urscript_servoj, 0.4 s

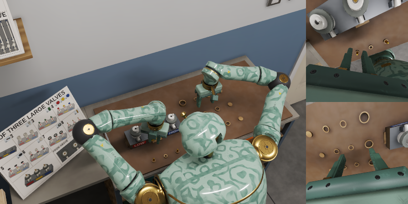R joints 128 50 -94 115 -111 117 29, 474 -209 145, 1 1 -100, 3 100 1, 62. L joints 141 29 -106 127 141 -90 79, 395 90 119, 2 1 -100, -61 -79 -3, 25. Torso joints 178. Base. Camera -317 419 1348, 58 -26 -78, -40 -91 1
servoj([2.2407, 0.8667, -1.6375, 2.0090, -1.9341, 2.0341, 0.5039]) # right
rq_move(110) # right
servoj([2.4637, 0.5050, -1.8485, 2.2082, 2.4639, -1.5705, 1.3805]) # left
rq_move(198) # left
set_torso([0.178])
set_base([0.000, 0.000, 0.0000])

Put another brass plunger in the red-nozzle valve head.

servoj([2.3930, 0.5534, -1.8956, 2.4035, 2.2858, -1.4589, 1.4808]) # left
set_base([0.000, 0.000, -0.0001])
